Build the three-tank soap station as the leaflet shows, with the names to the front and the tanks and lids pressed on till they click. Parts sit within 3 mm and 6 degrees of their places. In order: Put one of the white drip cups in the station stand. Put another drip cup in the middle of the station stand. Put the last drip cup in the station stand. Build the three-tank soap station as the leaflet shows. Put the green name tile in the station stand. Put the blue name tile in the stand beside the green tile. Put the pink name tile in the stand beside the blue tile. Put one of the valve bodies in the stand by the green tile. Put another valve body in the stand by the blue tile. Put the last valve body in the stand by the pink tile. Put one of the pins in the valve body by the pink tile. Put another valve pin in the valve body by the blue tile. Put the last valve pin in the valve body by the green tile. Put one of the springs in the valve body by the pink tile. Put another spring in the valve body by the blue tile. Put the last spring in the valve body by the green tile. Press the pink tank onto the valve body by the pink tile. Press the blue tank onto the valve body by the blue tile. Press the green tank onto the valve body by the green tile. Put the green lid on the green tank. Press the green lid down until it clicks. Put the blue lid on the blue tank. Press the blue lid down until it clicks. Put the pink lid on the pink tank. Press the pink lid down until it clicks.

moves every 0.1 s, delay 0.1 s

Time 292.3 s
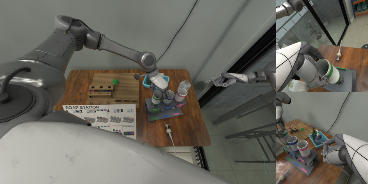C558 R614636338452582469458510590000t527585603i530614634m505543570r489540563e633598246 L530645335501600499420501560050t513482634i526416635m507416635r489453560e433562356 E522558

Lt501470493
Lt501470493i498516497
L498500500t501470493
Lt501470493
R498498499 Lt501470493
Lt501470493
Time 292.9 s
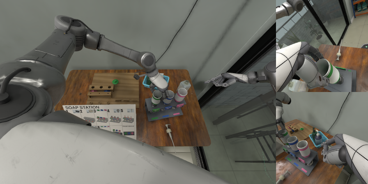C558 R614636338452582469458510590000t527585603i530614634m505543570r489540563e633598246 L530645335501600499420501560050t513482634i526416635m507416635r489453560e433562356 E522558

Lt501470493
L498499499t501470493
L497500500500501501500t501470493
L495502500499501501500t501470493
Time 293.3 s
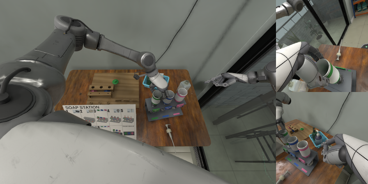C558 R614635338452582469458510590000t527585603i530614634m505543570r489540563e633598246 L529645335501600499420501560050t513482634i526416635m507416635r489453560e432562356 E522558

L496505499499500500500t501470493
L498508499t501470493
L499509499t500470493
L499508500t500470493
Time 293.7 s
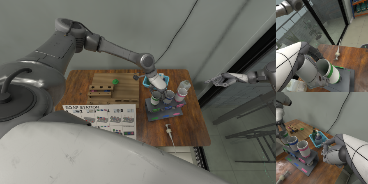C558 R614635338452582469458510590000t527585603i530614634m505543570r489540563e633598246 L529648335500600498420501560050t513482634i526416635m507416635r489453560e432564355 E522558

L499507500t500470493
L499506499t500470493
Lt500469493i498516497
L499506499t501469492
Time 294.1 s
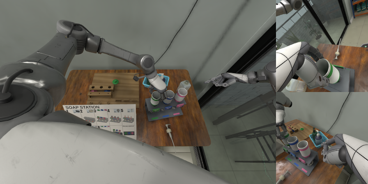C558 R614635339452582469458510590000t527585603i530614634m505543570r489540563e633598247 L529650336500600498420501560050t513483634i526417635m507417635r489453560e433566355 E522558

Lt501468492i498516497
Lt501467492
L499505499t501464491i498518497m500515497
L498502499t501463490
L498498499t501463490
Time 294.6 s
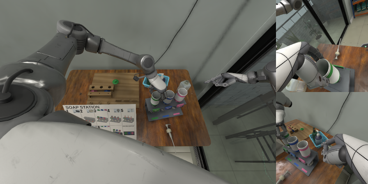C558 R614636339452582469458510590000t527585603i530614634m505543570r489540563e633598247 L529650336500600498420501560049t513483634i526417635m507417635r489453560e433566355 E522558

L499495499t501464490
L499493499t501466491i498518497m500515496
L499494498t500468492i498517497
Lt500470493m500514496
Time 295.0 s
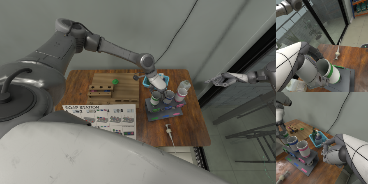C558 R614635338452582469458510590000t527585603i530614634m505543570r489540563e633598246 L528648335500600498420501560049t513482634i526416635m507416635r489453560e432564355 E522558

Lt500471493i497516497m500513496
Lt500472494i498515498m499512497
Lt500473494
L499501500t500473494
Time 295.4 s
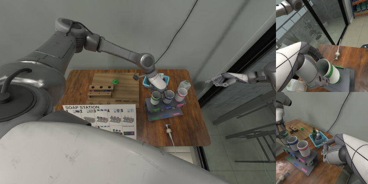C558 R614635338452582469458510590000t527585603i530614634m505543570r489540563e633598246 L529648335500600498420501560050t513482634i526416636m507416635r489453560e432564355 E522558

L500504500500500499500t500473494i498514497
L500505499t500474494
L499505499t500474494m500511497
L499505499t500473494i498515498m500512497
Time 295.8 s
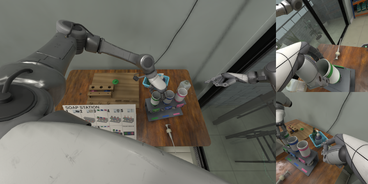C558 R614635338452582469458510590000t527585603i530614634m505543570r489540563e633598246 L529649336501600498420502560050t513482634i526416635m507416635r489453560e432565355 E522558

L498506499t500469493i498516498m500513497
Lt501466491i498517497m500514496
Lt501466491i498518496m500515496
Lt500467492
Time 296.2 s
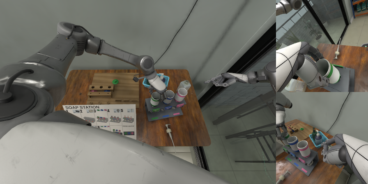C558 R614636338452582469458510590000t527585603i530614634m505543570r489540563e633598246 L529651336501600498420502560050t513482634i526416636m507416635r489453560e432567355 E522558

Lt500468492i498517497
L499499498t500468492m500514496
Lt500469493i498516497m500513497
L499501499t500471493i498515497m500512497
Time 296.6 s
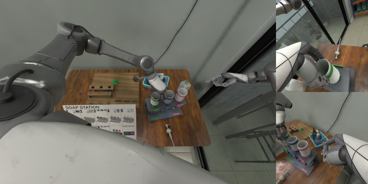C558 R614635338452582469458510590000t527585603i530614634m505543570r489540563e633598246 L529651336501600498420502560050t513483634i526417635m508417635r489453560e432567355 E522558

L499504500t500472494
L499506499t500472494i498514498
L499506499t500472494
L498508500t500472494
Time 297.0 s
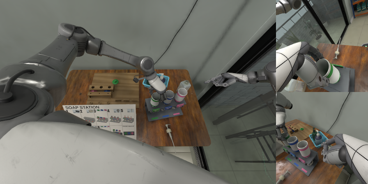C558 R614635338452582469458510590000t527585603i530614634m505543570r489540563e633598246 L529653336501600498420502560050t513483634i526417635m508416635r489453560e432568355 E522558

L498510500t500471493i498515497
L497512500t500469493i497517497m499514497
L497512500t503466492i498517497m499516496
Lt503463490i498519496m499517495
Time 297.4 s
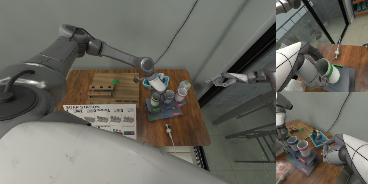C558 R614635339452582469458510590000t527585603i530614634m505543570r489540563e633598247 L529653336501600498420502560049t513482634i526417635m507416635r489453560e433569355 E522558

Lt504462489
L497508500t504462489
L497504500t504462490m499517496
L498503500t504462489i497520496
R499499500 L498503500t504463490i497519497
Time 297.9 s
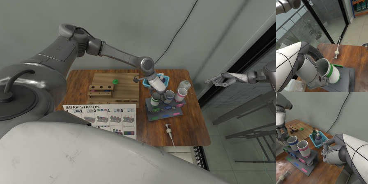C558 R614636339452582469458510590000t527585603i530614634m505543570r489540563e633598247 L529653336501600498420502561049t513482634i527416635m507416635r489453560e433569355 E522558

Lt503464491i497518497m499517496
Lt503466491m499516496
Lt503467492i498518497
L499499499t503468492i498517497m499515496
Lt503468492
L499500500t503468492
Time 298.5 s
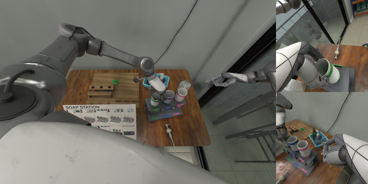C558 R614636339452582469458510590000t527585603i530614634m505543570r489540563e633598247 L529653336501600498421502561049t513482634i526416635m507416635r489453560e433568355 E522558

Lt503468492
L499499499t502468492
Lt502468492
L499499499t502468492
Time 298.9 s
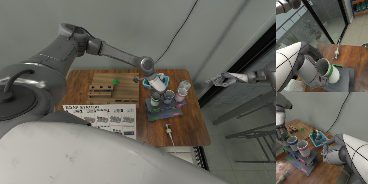C558 R614635339452582469458510590000t527585603i530614634m505543570r489540563e633598247 L529653335501600498421502561049t513482634i526416635m506416635r489453560e433568355 E522558

Lt502468492
L499500499t501477496i498512499m500511498
L499502500t500493500i500504500m500503500
L498503500t500501500i500499500m500499500
hold
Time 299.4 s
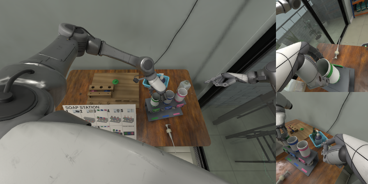C558 R614636338452582469458510590000t527585603i530614634m505543570r489540563e633598246 L529653335501600498421502561050t513483634i526416635m507416635r489453560e433568355 E522558

L498503501i500499500m500499500
L499502500t500501500
Lt500503500i500497500m500497500
Lt499507500i499493500m500493500r500501504
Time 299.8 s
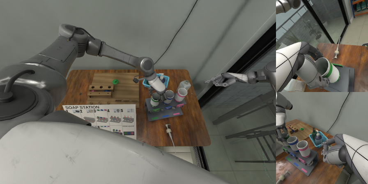C558 R614636339452582469458510590000t527585603i530614634m505543570r489540563e633598246 L529654336501600498420502561054t513484634i527413635m507413635r489453560e433569354 E522558

Lt499508500i499490500m500490500r500503507
Li499495500m500494500r500503507
Lt500502500i500499500m500499500r500501506
Li500502500m500502500r500500504
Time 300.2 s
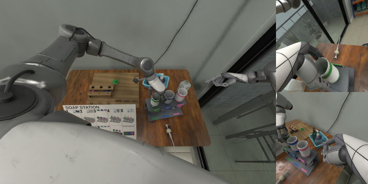C558 R614636338452582469458510590000t527585603i530614634m505543570r489540563e633598246 L529654336501600498420502560070t512491634i526404635m507405635r489456567e433569354 E522558

Li500502500
L499498499r500500502
L499495499
L499486499
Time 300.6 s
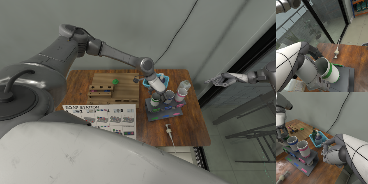C558 R614636338452582469458510590000t527585603i530614634m505543570r489540563e633598246 L529654336501600498420502560068t512491634i526407635m507406635r489456571e433569354 E522558

L499476499
L498470500500497500500
L493470504500493500500
L481479515500489500500
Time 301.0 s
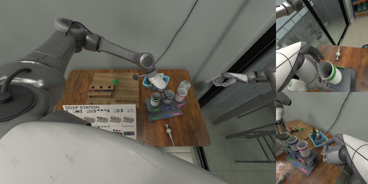C558 R614636338452582469458510590000t527585603i530614634m505543570r489540563e633598246 L529645336501600498419502559068t512491634i526407635m507406635r489456571e431562355 E522558

L469493525500486500500
L461506531500486500500
L459515533500488500500
L460519534500488500500
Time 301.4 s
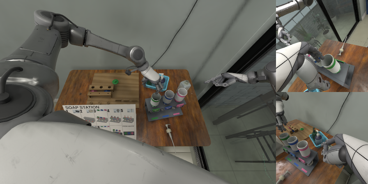C558 R614636338452582469458510590000t527585603i530614634m505543570r489540563e633598246 L518641345501600499410501543068t512491634i526407635m507406635r489456571e418557353 E522558

L461520534500488501500
L460520533501487501500
L461519532501487500500
L461520532501487500500
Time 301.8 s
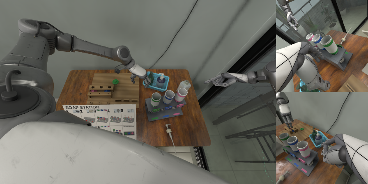C558 R614636338452582469458510590000t527585603i530614634m505543570r489540563e633598246 L501650360501600499404501527068t512491634i526407635m507406635r489456571e405561346 E522558

L460520533501488500500
L460520533501488501500
L461520533501487501500
L462520533501487500500
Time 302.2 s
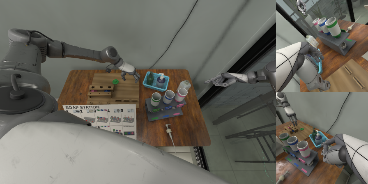C558 R614635338452582469458510590000t527585603i530614634m505543570r489540563e634598246 L485658375501600499400501508068t512491634i526407635m507406635r489456571e397566340 E522558

L461520532501488500500
L461520532501488501500
L462520532501487501500
L464520531501488500500
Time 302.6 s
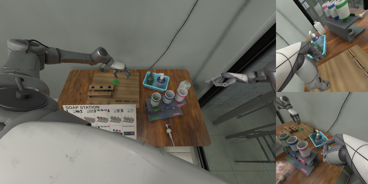C558 R614635339452582469458510590000t527585603i530614634m505543570r489540563e634598246 L468667389500600499401500490068t512491634i526407635m507406635r489456571e393573336 E522558

L466522530501489500500
L470525527501489501500
L475528522501489501500
L484526514502489501500
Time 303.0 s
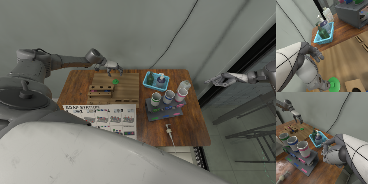C558 R614635339452582469458510590000t527585603i530614634m505543570r489540563e634598246 L453677402501600499404500473068t512491634i526407635m507406635r489456571e395582334 E522558

L492522506501491501500
L499512502501495501500
hold
L502499498
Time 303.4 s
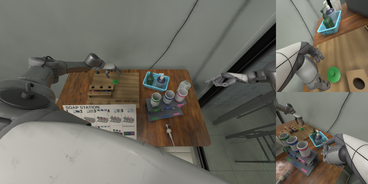C558 R614635338452582469458510590000t527585603i530614634m505543570r489540563e634598246 L448686407500600499408500462068t512491634i526407635m507406635r489456571e399589332 E522558

hold
hold
hold
L502498499
hold
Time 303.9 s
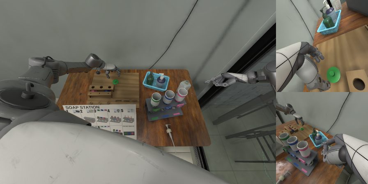C558 R614636338452582469458510590000t527585603i530614634m505543570r489540563e634598246 L448687406500600500408500461068t512491634i526407635m507406635r489456571e399589332 E522558

hold
L501499498
hold
hold
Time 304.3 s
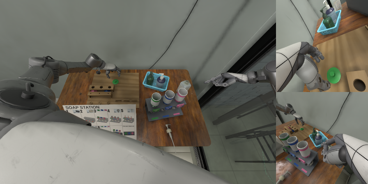C558 R614636339452582469458510590000t527585603i530614634m505543570r489540563e633598246 L449686407500600500408500462068t512491634i526407635m507406635r489456571e399589332 E522558

L500506498t501496500i500504500m500504500
L500518498t501493500i500507500m500507500
L501526498t502490500i500510500m500510500
L501527499t502489500i500511500m500511500
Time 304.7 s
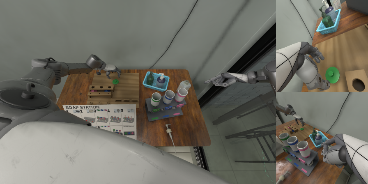C558 R614635339452582469458510590000t527585603i530614634m505543570r489540563e634598246 L449690406500600499408500462062t512488634i526410635m507410635r489456571e401592332 E522558

L500523498501499500500t502490500i500511500m500511500
L500517498t501491500i500505500m500505500
L500509498t500498500i500505500m500505500
Lt500498500i500503500m500503500
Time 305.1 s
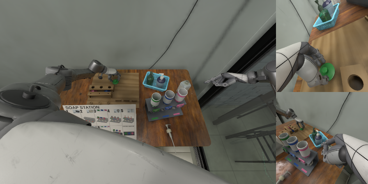C558 R614636338452582469458510590000t527585603i530614634m505543570r489540563e633598246 L449700406500600500408500461037t514476634i526423636m507422635r489456571e409601330 E522558

Lt500498500m500502500
Lt501485497i499507498m500507498r500500498
Lt500499500i500501500m500501500r501500500
Lt500499500i500503500m500504500
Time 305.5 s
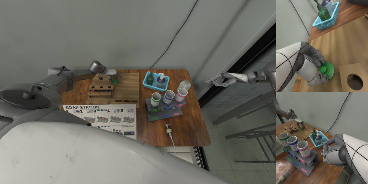C558 R614636338452582469458510590000t527585603i530614634m505543570r489540563e633598246 L449701406500600500408500461029t515471634i525427635m507426635r489456571e410602330 E522558

Lt500500502i500504501m500505501r500500501
Lt501493501i500509500m500509500
Lt501491500i500505500m500504500
Lt501496500i500505500m500505500
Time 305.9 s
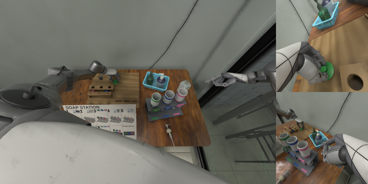C558 R614636339452582469458510590000t527585603i530614634m505543570r489540563e633598246 L449701406500600500408500461018t516467634i525433635m507433635r489456571e410602330 E522558

Lt500498499i500501500m500501500
Lt500493497i499505498m500504498r500500498
Lt501486495i499506497m500506497r500500497
L500492499500501500500t501485495i499507497r500500497
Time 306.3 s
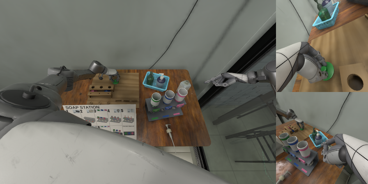C558 R614636339452582469458510590000t527585603i530614634m505543570r489540563e633598246 L449701406500600500408500461013t516465634i526435636m507435635r489456571e410602330 E522558

L501481498500503500500t501486496r500500497
L506470493500506500500t501487496r500500497
L515463485500510500500t501487496r500500497
L523462478500512500500t501487496r500499497
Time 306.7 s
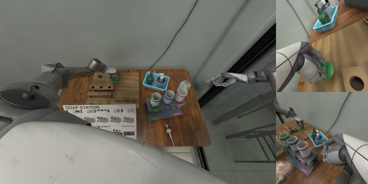C558 R614636338452582469458510590000t527585603i530614634m505543570r489540563e633598246 L450695405500600500406500465011t516463634i526436635m507436635r489456567e405596331 E522558

L530465473499511499500t501487496r500499497
L534469470499510499500t501487496m500506497r500499497
L536472468499511499500t501487496r500499497
L536474467499512500500t501487496
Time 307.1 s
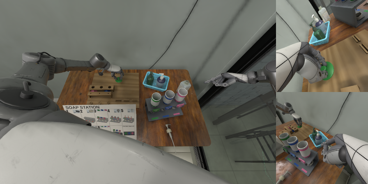C558 R614635339452582469458510590000t527585603i530614634m505543570r489540563e634598246 L462680395500600501402500480011t516463634i526436635m507436635r489455563e396583334 E522558

L537473468499512500500t501487496r500499498
L537473468499511499500t501487496r500499499
L537474467499511499500t501487496
L537474467499512500500t501487496
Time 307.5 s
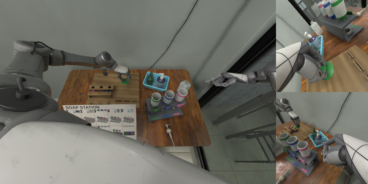C558 R614636339452582469458510590000t527585603i530614634m505543570r489540563e633598246 L477669382500600501400500497011t516463634i526436635m507436634r489454560e396573338 E522558

L537474468499512500500t501487496
L537474467499511500500t501487496
L536474467499511500500t501487496
L537473467499512500500t501487496
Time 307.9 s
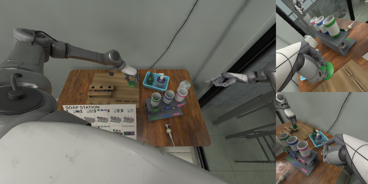C558 R614636339452582469458510590000t527585603i530614634m505543570r489540563e633598246 L492659369500600501401500513011t516463634i526436635m507436634r489454560e401565343 E522558

L537474468499512500500t501487496
L537474468499512500500t501487496
L537474467499511499500t501487496
L536474467499511500500t501487496
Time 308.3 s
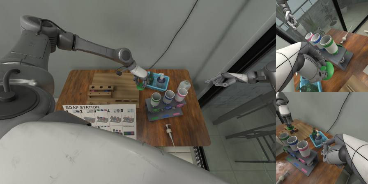C558 R614636338452582469458510590000t527585603i530614634m505543570r489540563e633598246 L507648355500600501405500530011t516463634i526436635m507436634r489454560e410558350 E522558

L535475468500511500500t501487496
L534481469500511500500t501487496
L533488470500512500500t501487496
L526498476499512500500t501487496
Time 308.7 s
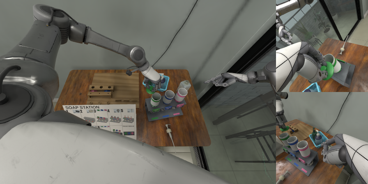C558 R614636338452582469458510590000t527585603i530614634m505543570r489540563e633598246 L522639342500600501411500545011t516463634i526436635m507436634r489454560e423553355 E522558

L514509486499510499500t501487496
L505511494500506499500t501487496
L500505498500503499500t501488496
Lt501488496
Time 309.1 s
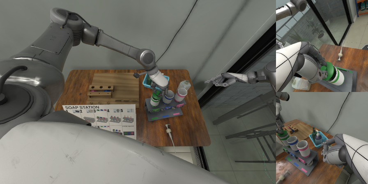C558 R613636338452582469458510590000t527585603i530614634m505543570r489540563e633598246 L530641335500600500418500557011t516463634i526436635m507436634r489454560e432557357 E522558

Lt501487496
Lt501487496
Lt501487496
Lt501488496
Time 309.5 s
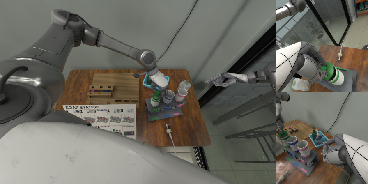C558 R614636338452582469458510590000t527585603i530614634m505543570r489540563e633598246 L530641335501600500418500558011t516463634i526436635m507436634r489454560e433558357 E522558

L497500500t501488496
Lt501488496
Lt501487496
Lt501487496
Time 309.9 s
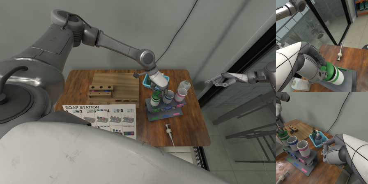C558 R614636338452582469458510590000t527585603i530614634m505543570r489540563e633598246 L529642335501600500418500558011t516463634i526436635m507436634r489454560e432558356 E522558

Lt501488496
Lt501488496
L498501499499500500500t501488496
L497503499t501488496
L497505499t501488496
L499505499t501488496
